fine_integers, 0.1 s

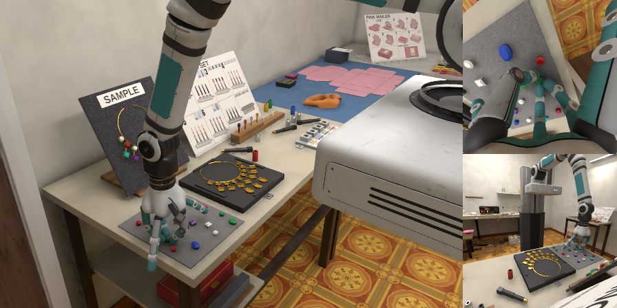R 578 94 759, -1 0 -100, 97 24 -1, 12, tips 0 -14 147, 113 -37 129, 8 11 147, -8 11 147, -113 -37 129. Base. Camera -2 551 1371, 57 -68 -47, -77 -64 0
57830,9449,75897,-19345,-24647,64,1218,0,-1443,14714,11268,-3651,12909,812,1126,14655,-818,1132,14657,-11268,-3653,12909,0,0,0

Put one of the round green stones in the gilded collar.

57984,9479,75620,-19366,-24674,-18,0,0,-992,14540,10738,-3491,13385,643,852,14590,-664,916,14601,-10737,-3443,13385,-2,21,1
